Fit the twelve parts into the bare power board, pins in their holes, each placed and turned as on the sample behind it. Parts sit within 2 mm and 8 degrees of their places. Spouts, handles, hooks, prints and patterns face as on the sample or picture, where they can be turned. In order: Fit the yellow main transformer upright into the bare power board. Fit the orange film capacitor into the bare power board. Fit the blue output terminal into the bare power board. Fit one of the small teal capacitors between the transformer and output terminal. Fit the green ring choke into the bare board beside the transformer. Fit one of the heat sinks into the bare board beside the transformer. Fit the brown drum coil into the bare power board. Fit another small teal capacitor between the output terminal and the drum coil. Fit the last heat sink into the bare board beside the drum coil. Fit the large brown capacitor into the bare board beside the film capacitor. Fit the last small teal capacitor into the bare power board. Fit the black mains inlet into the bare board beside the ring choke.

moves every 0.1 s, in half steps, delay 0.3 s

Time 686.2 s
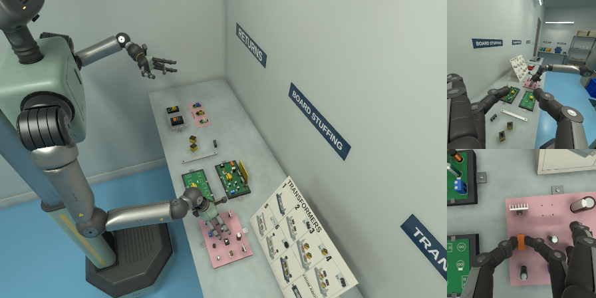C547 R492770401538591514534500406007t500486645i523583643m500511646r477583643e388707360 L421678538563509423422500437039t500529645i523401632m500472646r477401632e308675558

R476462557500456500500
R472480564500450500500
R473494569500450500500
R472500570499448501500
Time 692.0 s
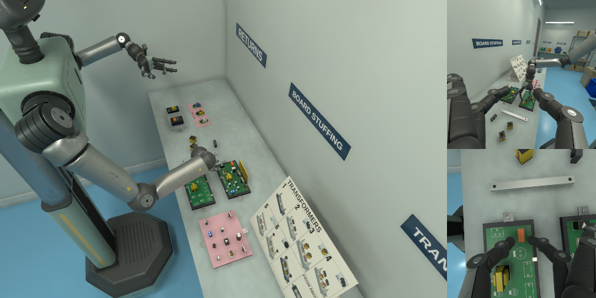C547 R468763458490592537594497533020t500480645i523601631m500518647r477601631e432692370 L421678539563509423422500437039t500529645i523401632m500472646r477401632e308675558

R520496395501498501500e512450420
R521498396e498464435
R520498395501500501500
R521498396501500501500
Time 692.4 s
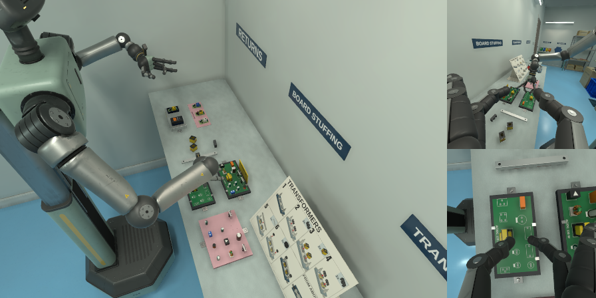C547 R473759437489592537594498533021t500480645i523601631m500518647r477601631e436681350 L421678538563509423422500437039t500529645i523401632m500472646r477401632e308675558

R523498392
R521500393500500503500
R520506398
R521514396
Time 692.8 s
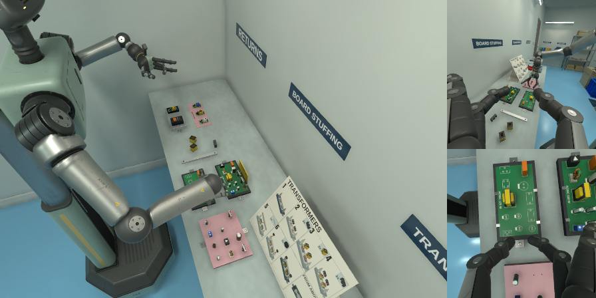C547 R477759417488592538594498533021t500480645i523601631m500518647r477601631e434676340 L421678538563509423422500437039t500529645i523401632m500472646r477401632e308675558

R517526409
R515536423500500500500
R509532450
R502520477
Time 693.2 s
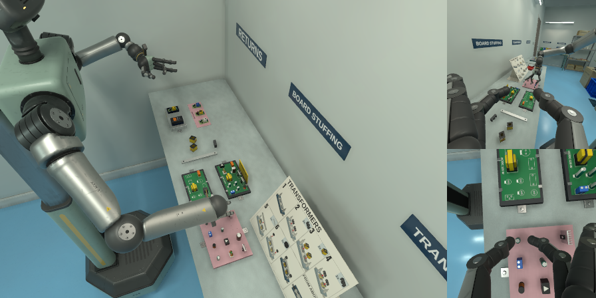C547 R482761394487591538594500533021t500480645i523601631m500518647r477601631e432670332 L421678538563509423422500437039t500529645i523401632m500472646r477401632e308675558

R500508494
R499502499
hold
hold
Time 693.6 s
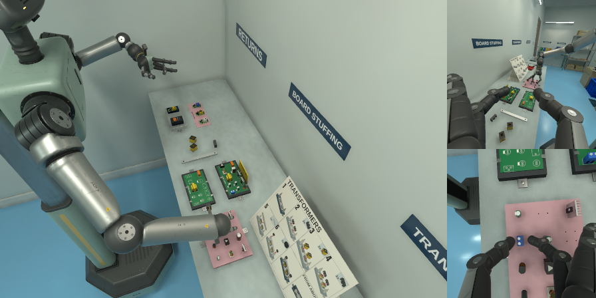C547 R484768382486591539594500533021t500480645i523601631m500518647r477601631e432670332 L421678538563509423422500437039t500529645i523401632m500472646r477401632e308675558

R497502497
R494508494
R494514494
R497516497
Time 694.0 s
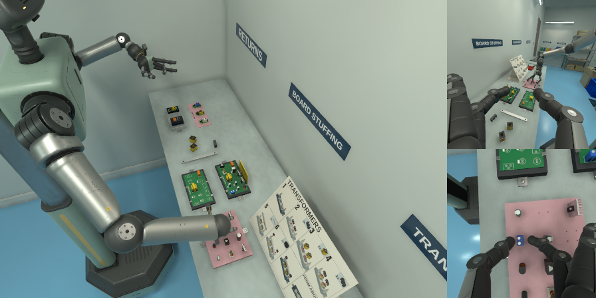C547 R484768382486591538594500533021t500480645i523601631m500518647r477601631e432670332 L421678538563509423422500437039t500529645i523401632m500472646r477401632e308675558

R497514500
R499510501
hold
R497500500
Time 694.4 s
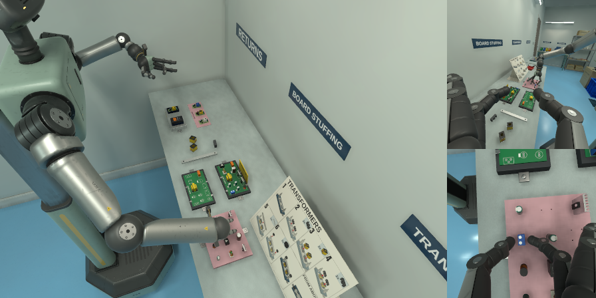C547 R484772382486591538594500533021t500480645i523601631m500518647r477601631e432671333 L421678538563509423422500437039t500529645i523401632m500472646r477401632e308675558

hold
hold
Rt500502500i500502498m500498500r500502498
Rt500505500m500494500
Rt500505500
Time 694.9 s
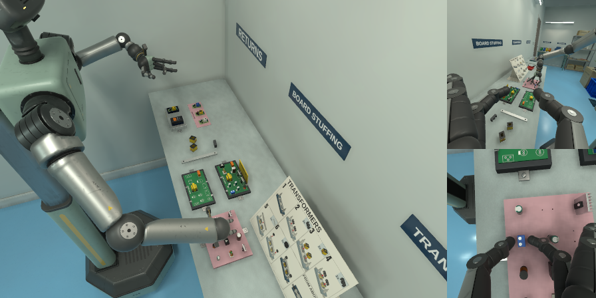C547 R484772382486591538594500533021t500480645i523601631m500518647r477601631e432672333 L421678538563509423422500437039t500529645i523401632m500472646r477401632e308675558

Rt500505500i500502498m500494500r500502498
Rt500505500m500494500
Rt500501499m500498499
R499500499t500504498i500501499m500493497r500501499
Rt500507497i500498501m500488495r500498501
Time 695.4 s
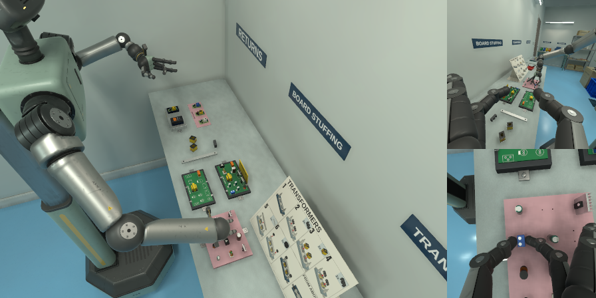C547 R484772382486591538594500533011t500484645i523600631m500513647r477600631e432672333 L421678538563509423422500437039t500529645i523401632m500472646r477401632e308675558

Rt500509497i500495504m500487494r500495504
Rt500508497i500494505r500494505
Rt500509497i500495503m500487495r500495503
Ri500497502r500497502
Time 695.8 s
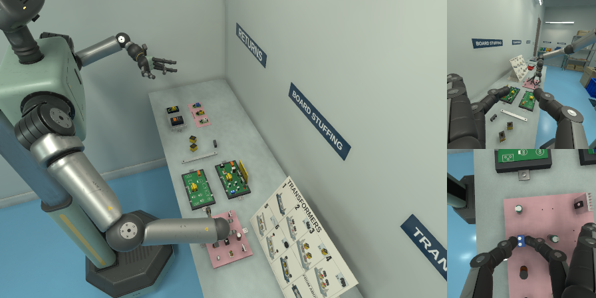C547 R484773382486591538594500533008t500485645i523597634m500511647r477597634e432672334 L421678538563509423422500437039t500529645i523401632m500472646r477401632e308675558

Ri500498502r500498502
R499496499i500494503m500487494r500495503
R499490499t500508497i500496502r500497502
R499480501500502500500i500499500m500486494r500499500
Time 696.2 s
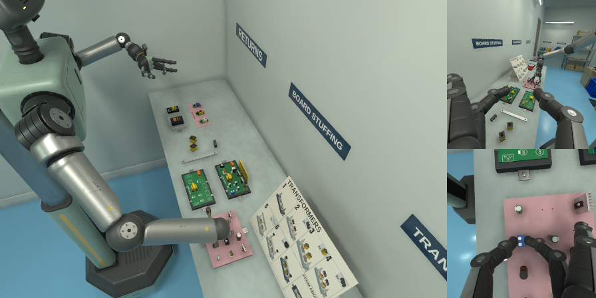C547 R484773382486591538594500533008t500486645i523590639m500511647r477590639e432672334 L421678538563509423422500437039t500529645i523401632m500472646r477401632e308675558

R495462509500510500500
R489450514500518500500
R482456525500532500500
R480472536500544500500
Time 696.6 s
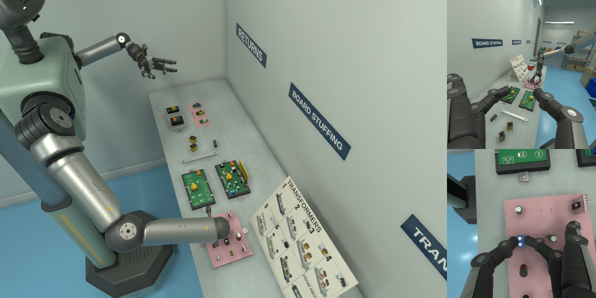C547 R484770382487591539595500532008t500486645i523583644m500511647r477584643e430670331 L421678538563509423422500437039t500529645i523401632m500472646r477401632e308675558

R477486542501548499500
R478494543501550499500
R477498542501552499500
R477500542501552499500
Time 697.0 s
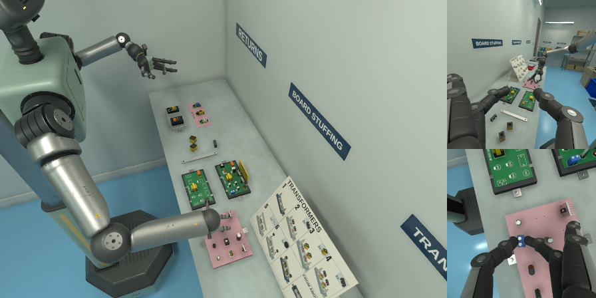C547 R481762387496592540599500510008t500486645i523583644m500511647r477584643e424669324 L421678538563509423422500437039t500529645i523401632m500472646r477401632e308675558

R476500543500552500500e473516496
R477500544500550500500
R477500544501550499500
R477500544501552499500
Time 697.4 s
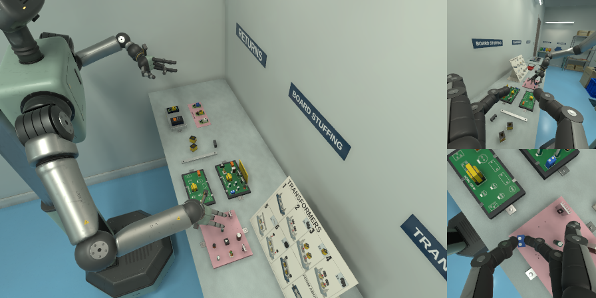C547 R477762397512591539596499472008t500486645i523583644m500511647r477584643e416672321 L421678538563509423422500437039t500529645i523401632m500472646r477401632e308675558

R477500544500550500500
R477500544500550500500
R478504543499550499500e463562548
R478510543499550499500e445574561
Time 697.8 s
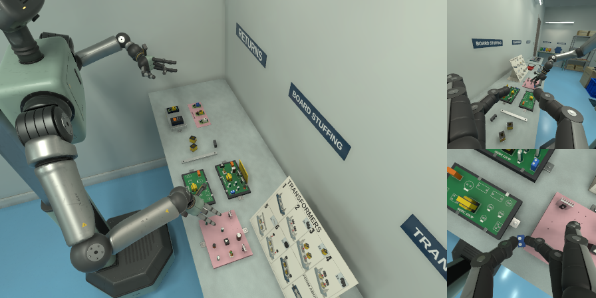C547 R472762408528591530575499434008t500486645i523583644m500511647r477584643e409680324 L421678538563509423422500437039t500529645i523401632m500472646r477401632e308675558

R483520536499544499500e445564558
R485526527499534499500e460542545
R489522514500520500500e477522527
R494514503500508500500e488510513
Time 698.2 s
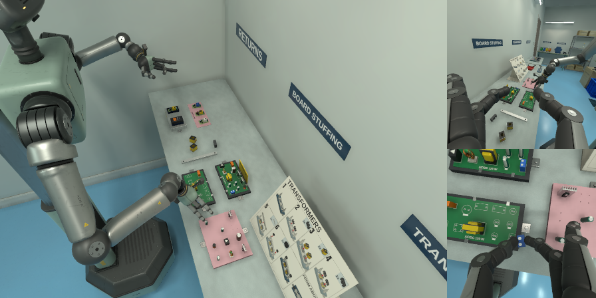C547 R468763417537591518546499411008t500486645i523583644m500511647r477584643e399694336 L421678538563509423422500437039t500529645i523401632m500472646r477401632e308675558

R499506499e497504503
R499502499e500502500
hold
hold
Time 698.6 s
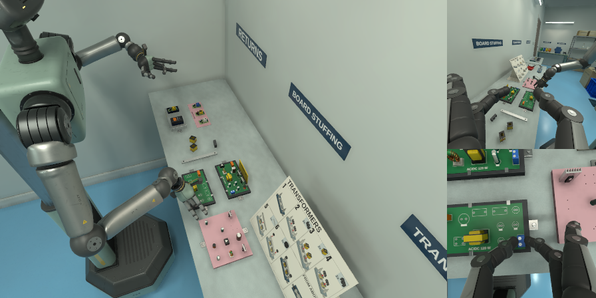C547 R466767420539591512534498406008t500486645i523583644m500511647r477584643e396697340 L421678539563509423422500437039t500529645i523401632m500472646r477401632e308675558

hold
R497504497501504499500
R496508499503506500500e487504505
R496508499e480508509
R496506499e485508507
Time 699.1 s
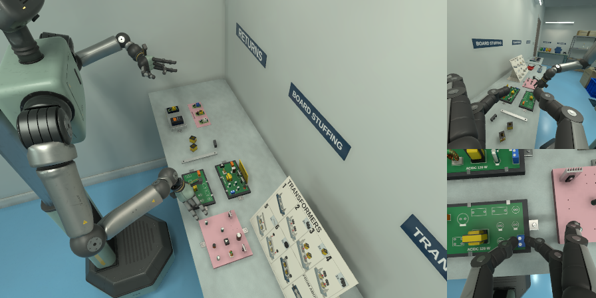C547 R466768420539591512534498406008t500486645i523583644m500511647r477584643e396697339 L421678539563509423422500437039t500529645i523401632m500472646r477401632e308675558

R499506499e489506506
R500506497e490506507
R499504499e490506507
R499504499e490506507
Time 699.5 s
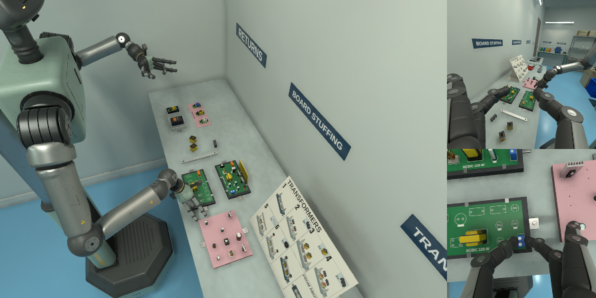C547 R465769420539591512532499405008t500486645i523583644m500511647r477584643e393698341 L421678538563509423422500437039t500529645i523401632m500472646r477401632e308675558

R499504499
hold
R500500497
R500500497
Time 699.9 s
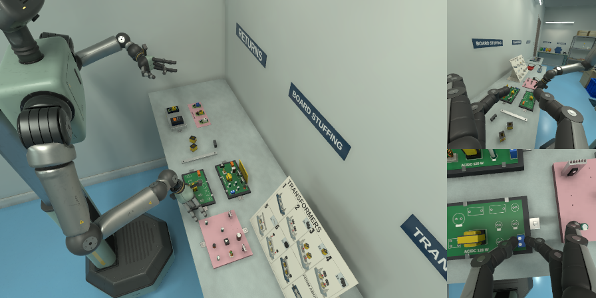C547 R466771420539591512532499405008t500486645i523583644m500511647r477584643e390700342 L421678539563509423422500437039t500529645i523401632m500472646r477401632e308675558

hold
hold
Rt500505498i500504498m500492497r500503498
Rt500501500i500501500m500499500r500501500
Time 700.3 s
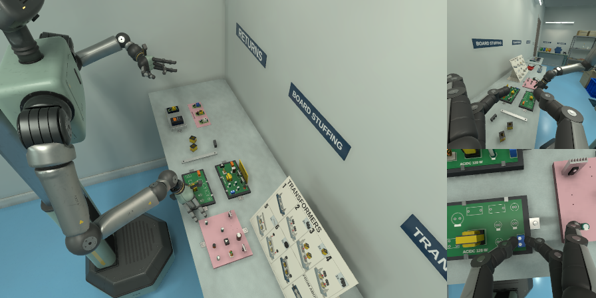C547 R466771420539591512532499405008t500486645i523583644m500511647r477584643e390700342 L421678539563509423422500437039t500529645i523401632m500472646r477401632e308675558

Rt500499500m500501500
hold
Rt500499500m500500499
Rt500499500m500501500r500499501
Rt500495500i500506496m500505500r500504497
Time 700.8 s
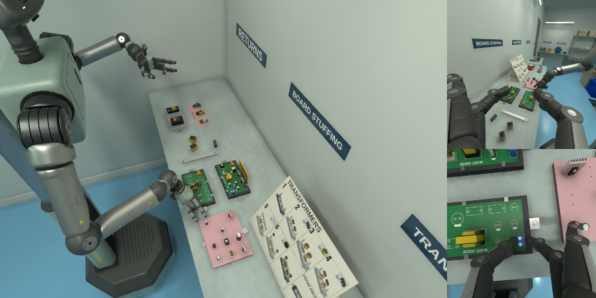C547 R466771420539591512532499405011t500484645i523582644m500513647r477584643e390700342 L421678539563509423422500437039t500529645i523401632m500472646r477401632e308675558

Rm500506500
Rt500497500i500508495m500504500r500507495
Ri500509495m500501500r500512492
Ri500512492
Ri500508494r500514489
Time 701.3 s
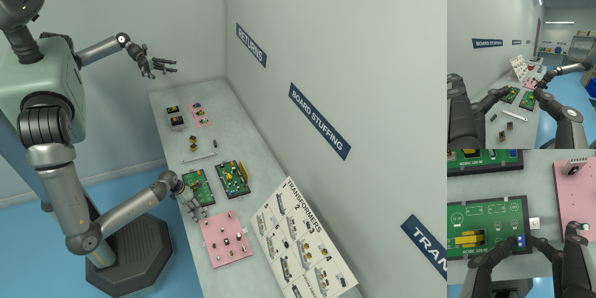C547 R466771420539591512532499405019t500481645i523583644m500518647r477584643e390700342 L421678539563509423422500437039t500529645i523401632m500472646r477401632e308675558

Ri500511491r500508493
Ri500507494r500507494
Ri500507494
R499496499r500506495
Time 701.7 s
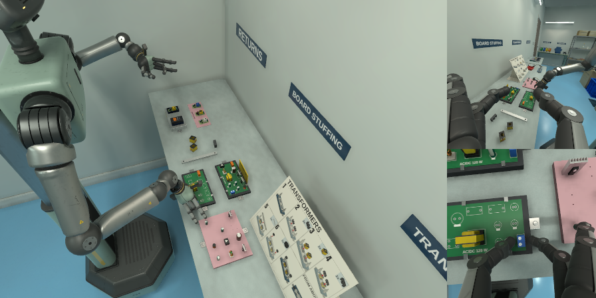C547 R466771420539591512532499405020t500480645i523596635m500518647r477596635e390700342 L421678539563509423422500437039t500529645i523401632m500472646r477401632e308675558

R499488499r500506494
R503476494500504500500r500504496
R508460486500512500500r500503497e465516522
R518452475500520500500r500502498
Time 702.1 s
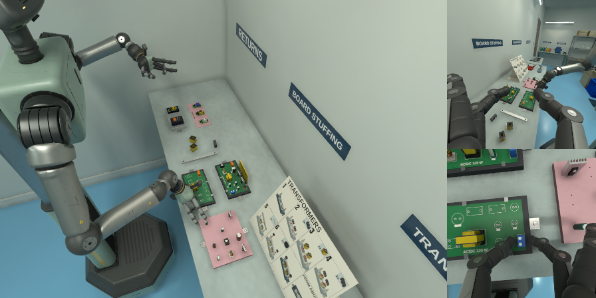C547 R466771420539591512532499405020t500480645i523602630m500518647r477599632e390700342 L421678539563509423422500437039t500529645i523401632m500472646r477401632e308675558

R529462464501532501500
R540478455500540500500e492512526
R544492451500544500500e508506518
R545496449500544500500e521502509
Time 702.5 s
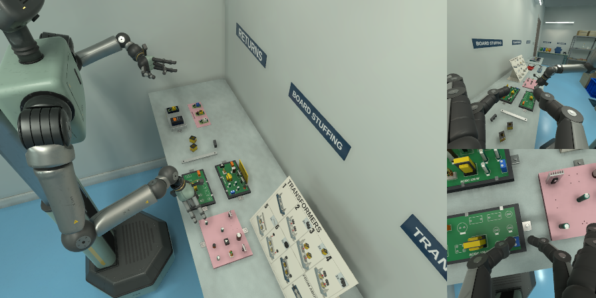C547 R470762416540591507517500401020t500480645i523602629m500518647r477599632e384703348 L421678539563509423422500437039t500529645i523401632m500472646r477401632e308675558

R545498449499544499500r500503498e527502509
R545498449500544497500
R543498452501544499500r500504496
R544500451500544500500
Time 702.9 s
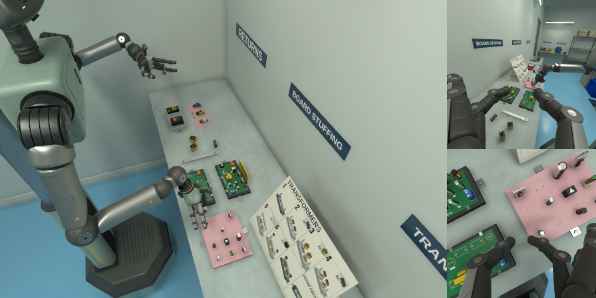C547 R479761406540591495488500401020t500480645i523602629m500518647r477599633e385704351 L421678539563509423422500437039t500529645i523401632m500472646r477401632e308675558

R544504451500544500500
R543512452499542499500e543500519
R536522459499536499500
R525526471500526500500
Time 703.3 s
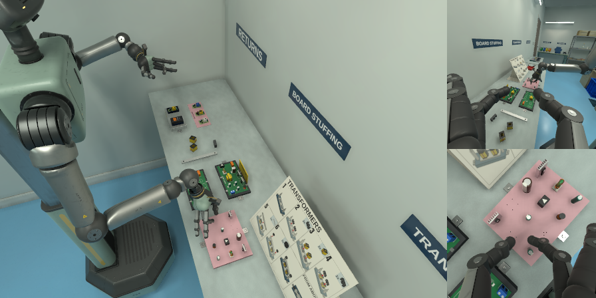C547 R490761394536592481452500412020t500480645i523602629m500518647r477602629e393705355 L421678539563509423422500437039t500529645i523401632m500472646r477401632e308675558

R514520483500514500500
R504510493
R498504496
hold
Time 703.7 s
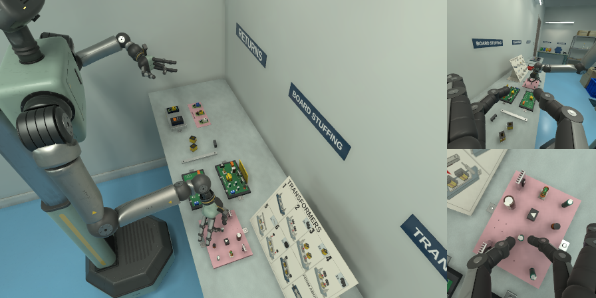C547 R496766388531592474436500424020t500480645i523602629m500518647r477603629e399705359 L421678539563509423422500437039t500529645i523401632m500472646r477401632e308675558

hold
hold
R500502503
R500506506
R502512504
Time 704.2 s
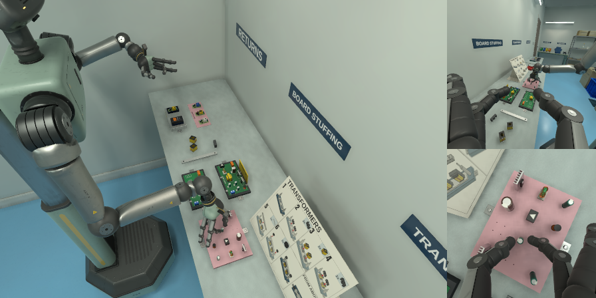C547 R496767388531591474436500423020t500480645i523602629m500518647r477603629e399705359 L421678538563509423422500437039t500529645i523401632m500472646r477401632e308675558

R500516500
R499514499
R499510499
hold
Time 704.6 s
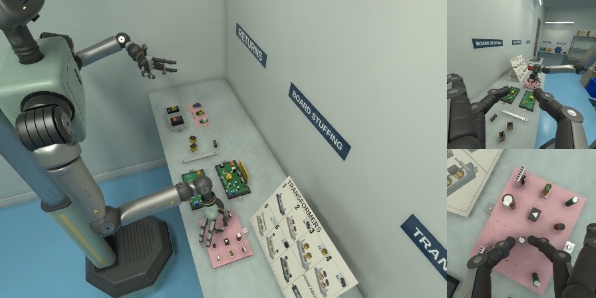C547 R496769389531591474436500423020t500480645i523602629m500518647r477603629e400705360 L421678539563509423422500437039t500529645i523401632m500472646r477401632e308675558

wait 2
Rt500504500m500496500
Rt500506500m500495500
Rm500494500
Rt500506500m500494500
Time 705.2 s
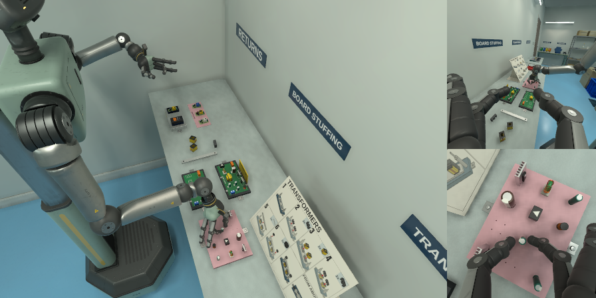C547 R496771389531591474436500423019t500481645i523602629m500517647r477603629e400705361 L421678539563509423422500437039t500529645i523401632m500472646r477401632e308675558

Rt500506500m500494500
Rt500503499m500496498r500499501
Rt500505497i500497503m500491495r500497503
Rt500507496i500494505m500486493r500494505
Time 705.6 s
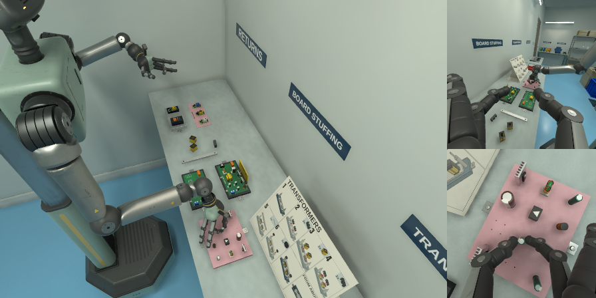C547 R496771389531591474436500423009t500486646i523602629m500513648r477603629e400705361 L421678539563509423422500437039t500529645i523401632m500472646r477401632e308675558

Rt500508496r500494505
Ri500494505r500494505
Rt500508497i500494505m500486495r500494505
Ri500493505r500493505
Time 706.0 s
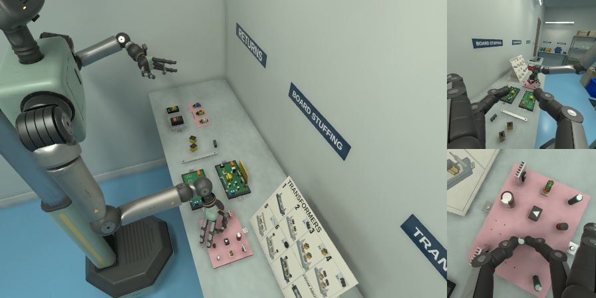C547 R496771389531591474436500423007t500487645i523599633m500512646r477599632e400705360 L421678539563509423422500437039t500529645i523401632m500472646r477401632e308675558

Ri500494504r500493505
R499494499m500486494r500493504
R499488499i500495503r500493504
R497474500500496500500
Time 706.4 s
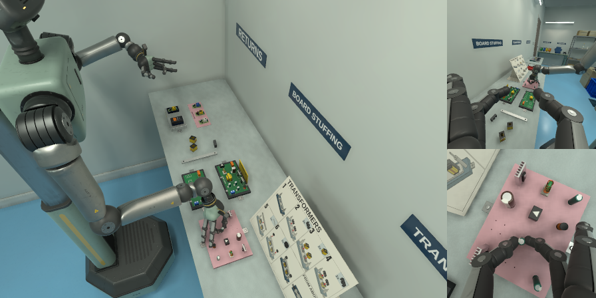C547 R496771389531591474436500423007t500487645i523590639m500512647r477591638e400705360 L421678538563509423422500437039t500529645i523401632m500472646r477401632e308675558

R493456504500486500500i500495503r500494503
R488454510500474500500
R481470515500462500500i500497501r500495502
R478484518500452500500
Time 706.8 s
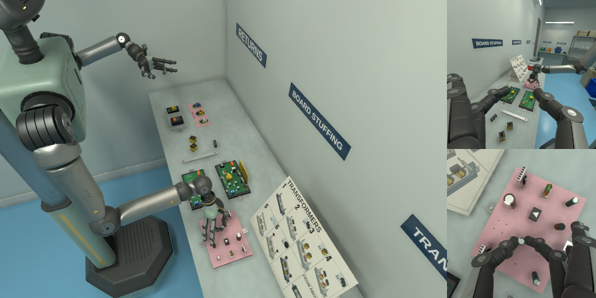C547 R496765390532591475439500420007t500487645i523586642m500512647r477584643e399705359 L421678539563509423422500437039t500529645i523401632m500472646r477401632e308675558

R479494519500448500500i500498501r500497501
R479498519500450500500i500496502
R479500519500450500500
R479502519500448500500
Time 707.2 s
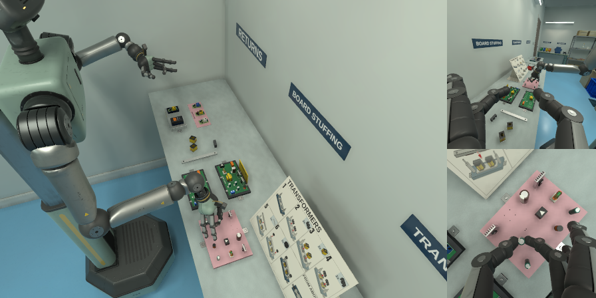C547 R492761394539591487469500405007t500487645i523582643m500512647r477579645e389707359 L421678538563509423422500437039t500529645i523401632m500472646r477401632e308675558

R479502519500450500500
R479500519500450500500
R479500519500448500500e483508550
R479500519501450501500e496506551
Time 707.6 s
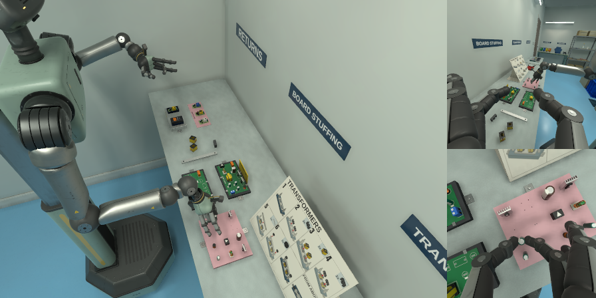C547 R488761399541591502507499400007t500487645i523579645m500512647r477578645e379709367 L421678539563509423422500437039t500529645i523401632m500472646r477401632e308675558

R481500520501450501500e507504556
R479500522500448500500e516504556
R481500520500448500500e527502553
R481500520501450501500e541500550
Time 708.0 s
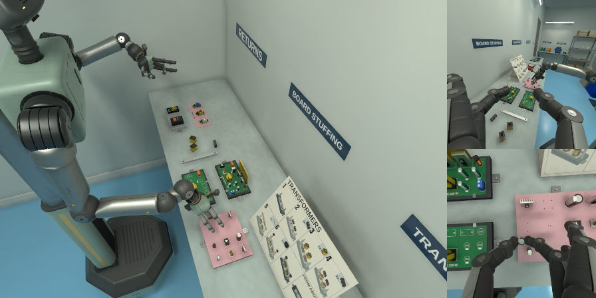C547 R483761404537591518544499410007t500487645i523579645m500512647r477578645e377711378 L421678539563509423422500437039t500529645i523401632m500472646r477401632e308675558

R482500522501450501500
R486500520500454500500e554496499
R493496516500462500500e549494428
R490498510499468501500e548486374
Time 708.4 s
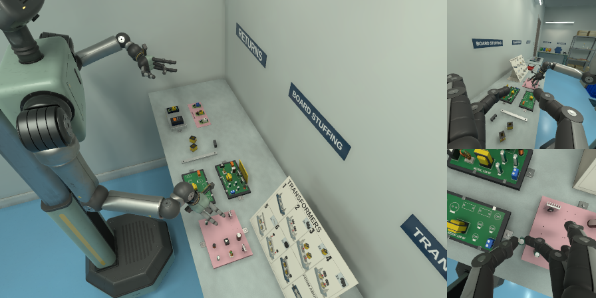C547 R479761409528591530575499434007t500487645i523579645m500512647r477578645e384711387 L421678539563509423422500437039t500529645i523401632m500472646r477401632e308675558

R485500507500468503500e545480383
R482502513501462501500e550472404
R484498523501454501500e559466418
R482498525501450501500e566462433
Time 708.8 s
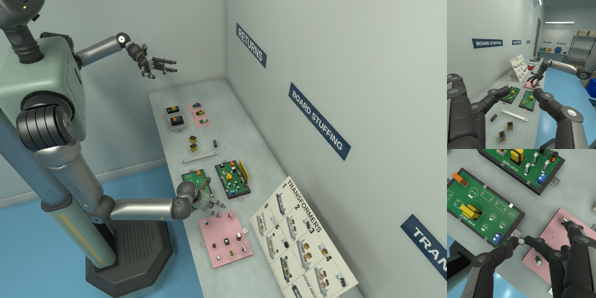C547 R477761412519591536590498456007t500487645i523579645m500512647r477578645e393708368 L421678538563509423422500437039t500529645i523401632m500472646r477401632e308675558

R482500522501448501500e567460447
R482500522500448500500e565460460
R482498522501448499500e566462474
R481498523503448500500e567462484
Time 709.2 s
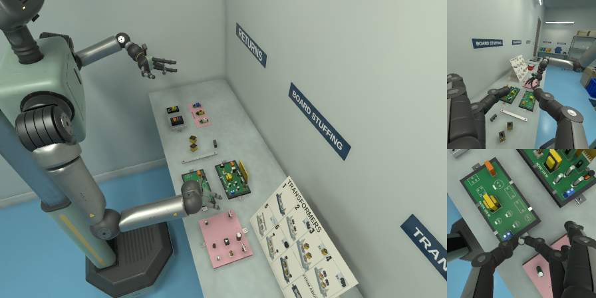C547 R473761418505591540600499491007t500487645i523579645m500512647r477578645e407701353 L421678539563509423422500437039t500529645i523401632m500472646r477401632e308675558

R482498525501448501500e568460495
R484498523500450500500e567460505
R484498523500450500500e564462511
R481502523500450500500e560466521
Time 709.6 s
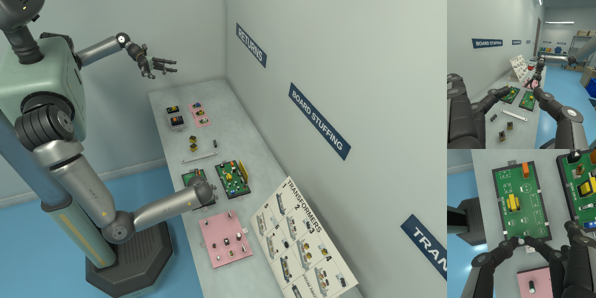C547 R469761423489591539595498530007t500487645i523579645m500512647r477578645e421692349 L421678538563509423422500437039t500529645i523401632m500472646r477401632e308675558

R482508525500450500500e555470530
R484518523503456500500e546476536
R488526516501468501500e533482532
R492522509500480500500e523488522
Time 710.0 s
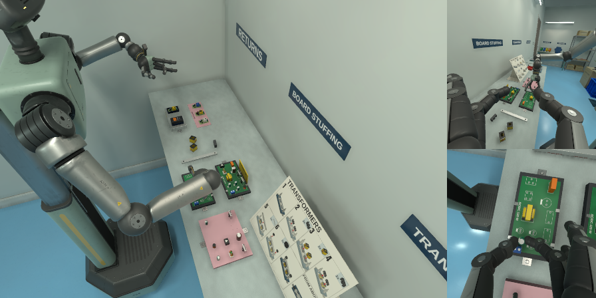C547 R465762428475592532577498564007t500487645i523579645m500512647r477578645e434685353 L421678538563509423422500437039t500529645i523401632m500472646r477401632e308675558

R496512502500492500500e512492511
R496506499e504496504
R499500499501500499500
hold
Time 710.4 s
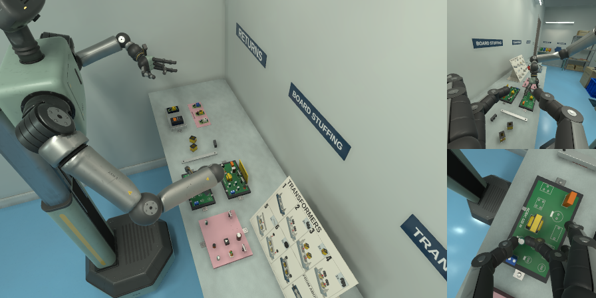C547 R463766430470591527565499576007t500487645i523579645m500512647r477578645e438682357 L421678539563509423422500437039t500529645i523401632m500472646r477401632e308675558

hold
R499500499
R500504497500498500500
R500506494499496501500
R500506494e510490504
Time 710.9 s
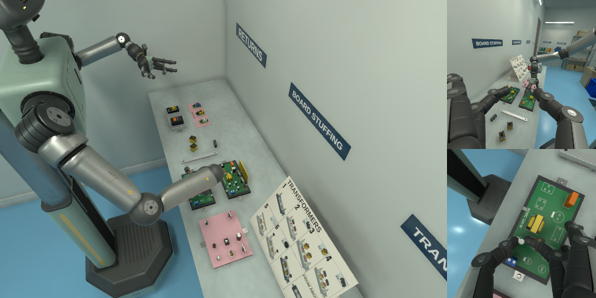C547 R463767430470591528565498576007t500487645i523579645m500512647r477578645e439682357 L421678538563509423422500437039t500529645i523401632m500472646r477401632e308675558

Re510488498
R500502497
Re507492498
R499502499
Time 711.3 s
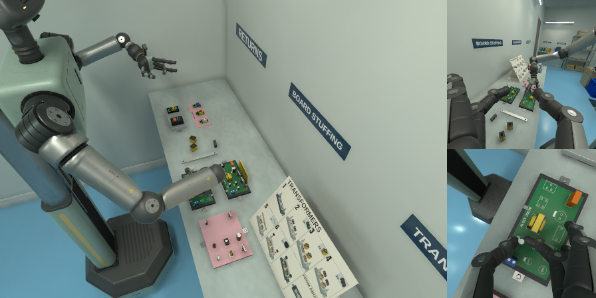C547 R463768430469591527564499577007t500487645i523579645m500512647r477578645e440681358 L421678539563509423422500437039t500529645i523401632m500472646r477401632e308675558

R499502499e507490498
R499504499e508488500
Re507490501
R499504499
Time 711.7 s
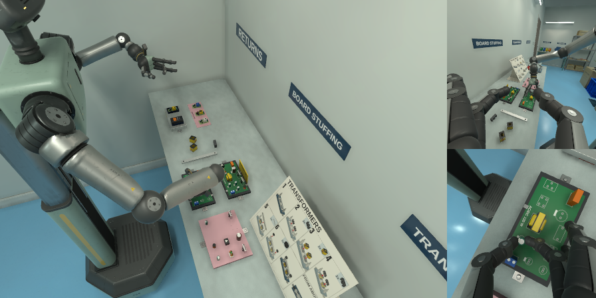C547 R463769430469591527564499577007t500487645i523579645m500512647r477578645e442679358 L421678538563509423422500437039t500529645i523401632m500472646r477401632e308675558

R499502499e507492501
hold
hold
R499500499
